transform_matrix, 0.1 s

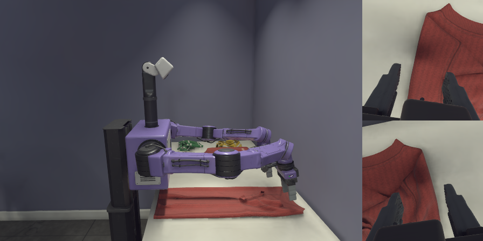R 659 -131 906, 18 0 -98, -1 -100 0, 58. L 638 94 906, 16 0 -99, -1 -100 0, 59. Base. Camera 214 -1097 1456, -2 98 -21, 100 1 -3
right matrix: 0.983 -0.007 0.183 0.659 -0.007 -1.000 0.001 -0.131 0.183 -0.002 -0.983 0.906; gripper: 0.058
left matrix: 0.986 -0.006 0.164 0.638 -0.005 -1.000 -0.001 0.094 0.164 0.000 -0.987 0.906; gripper: 0.059
base: 0.000 0.000 0.000

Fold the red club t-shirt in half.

right matrix: 0.979 -0.007 0.202 0.669 -0.007 -1.000 0.001 -0.129 0.202 -0.002 -0.979 0.886
left matrix: 0.978 -0.006 0.207 0.669 -0.005 -1.000 -0.002 0.092 0.207 0.001 -0.978 0.886
